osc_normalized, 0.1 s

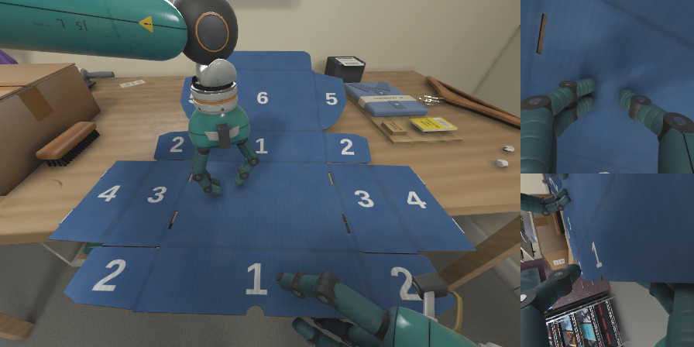R 268 -47 763, 49 76 -43, -23 -36 -90, 57, tips 0 -38 145, 12 37 146, -12 37 146. L 466 60 770, 0 0 -100, 31 -95 0, 26, tips 0 21 145, 12 -21 147, -12 -22 147. Base. Head 0 42. Camera 191 0 1036, 74 0 -67, 0 -100 0

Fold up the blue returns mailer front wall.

[-0.001, -0.001, 0.002, 0.000, 0.000, 0.000, 0.09, 0.000, 0.000, 0.000, 0.000, 0.000, 0.000, 0.000, 0.000, 0.000, 0.000, 0.000, 0.000, 0.000, 0.000, 0.000, 0.55, 0.000, 0.000, 0.000, 0.000, 0.000, 0.000, 0.000, 0.008, 0.004, 0.000, 0.000, 0.000, 0.000, 0.000]
